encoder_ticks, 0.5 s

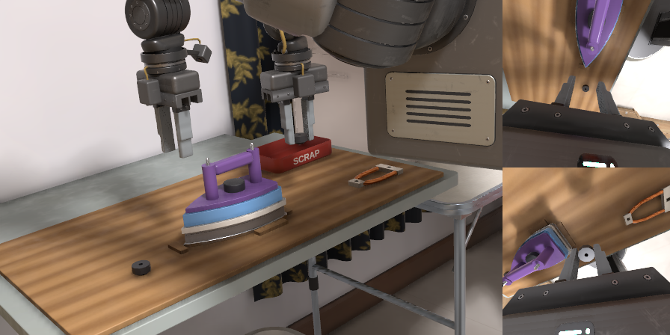R joints 119 10 -129 120 -48 10 -138, 432 -113 920, -1 0 -100, -46 -89 0, 28. L joints 116 15 -118 106 -63 18 78, 500 124 962, 1 1 -100, -98 21 0, 40. Torso joints 701. Base. Camera -222 796 1237, 62 -72 -31, -78 -62 -10
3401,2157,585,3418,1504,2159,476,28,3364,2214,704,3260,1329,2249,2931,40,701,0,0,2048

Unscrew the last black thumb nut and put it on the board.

3207,2270,610,3460,1403,1961,651,0,3350,2072,750,3193,1331,2271,3023,40,701,0,0,2048
